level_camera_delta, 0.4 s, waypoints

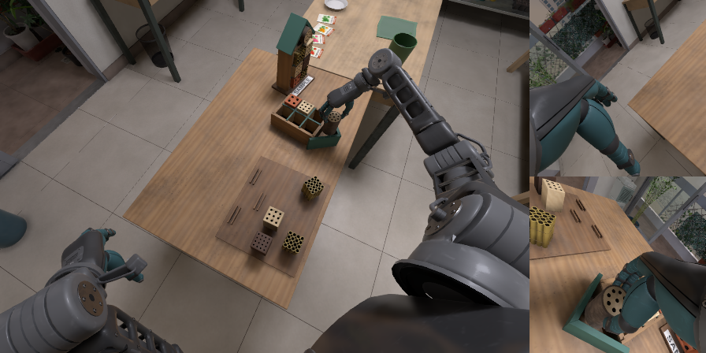R 255 652 542, 0 100 0, -99 0 -16, 48, tips 15 14 124, 24 77 125, 7 77 125, -10 43 56. L -290 476 43, 0 100 0, 71 0 -70, 96, tips 15 12 123, 21 -106 124, 4 -106 125, -13 -107 122. Base. Camera 794, 0 91 42, 100 0 0

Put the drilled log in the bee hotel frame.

R500505500500500500486t502515498i498492499m500493498r500499500 L500500500 B500500500
